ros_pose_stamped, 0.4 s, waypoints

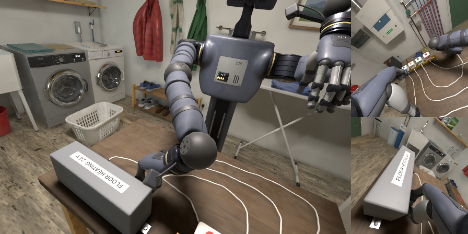R 643 -113 53, 8 -4 -100, -36 -93 1, 6, tips 14 39 123, 27 59 126, 9 60 126, -10 43 56, -22 42 51. L 450 196 343, 0 0 -100, -100 0 0, 96, tips 15 12 123, 21 -106 124, 4 -106 125, -13 -107 122, -28 -104 102. Base. Camera 910 24 459, -83 -26 -50, -36 93 11
right_pose: {position: {x: 0.6433, y: -0.1135, z: 0.0532}, orientation: {x: 0.982, y: -0.182, z: 0.043, w: 0.012}}
right_gripper: {position: 0.0058}
right_thumb: {thumb_x: 0.0141, thumb_y: 0.0390, thumb_z: 0.1231}
right_index: {index_x: 0.0266, index_y: 0.0595, index_z: 0.1261}
right_middle: {middle_x: 0.0086, middle_y: 0.0600, middle_z: 0.1257}
right_ring: {ring_x: -0.0104, ring_y: 0.0425, ring_z: 0.0561}
right_little: {little_x: -0.0220, little_y: 0.0422, little_z: 0.0511}
left_pose: {position: {x: 0.4502, y: 0.1957, z: 0.3428}, orientation: {x: -0.707, y: 0.708, z: -0.001, w: 0.001}}
left_gripper: {position: 0.0960}
left_thumb: {thumb_x: 0.0151, thumb_y: 0.0120, thumb_z: 0.1231}
left_index: {index_x: 0.0211, index_y: -0.1056, index_z: 0.1242}
left_middle: {middle_x: 0.0040, middle_y: -0.1062, middle_z: 0.1253}
left_ring: {ring_x: -0.0125, ring_y: -0.1069, ring_z: 0.1215}
left_little: {little_x: -0.0281, little_y: -0.1044, little_z: 0.1022}
base: {forward: 0.0000, left: 0.0000, turn_left: 0.000}

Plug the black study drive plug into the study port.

right_pose: {position: {x: 0.6434, y: -0.1142, z: 0.0531}, orientation: {x: 0.982, y: -0.181, z: 0.042, w: 0.012}}
right_gripper: {position: 0.0059}
right_thumb: {thumb_x: 0.0138, thumb_y: 0.0374, thumb_z: 0.1234}
right_index: {index_x: 0.0266, index_y: 0.0610, index_z: 0.1262}
right_middle: {middle_x: 0.0086, middle_y: 0.0618, middle_z: 0.1258}
right_ring: {ring_x: -0.0102, ring_y: 0.0424, ring_z: 0.0559}
right_little: {little_x: -0.0213, little_y: 0.0414, little_z: 0.0517}
left_pose: {position: {x: 0.4555, y: 0.1965, z: 0.3403}, orientation: {x: -0.707, y: 0.708, z: 0.000, w: -0.001}}
base: {forward: 0.0004, left: 0.0000, turn_left: 0.001}
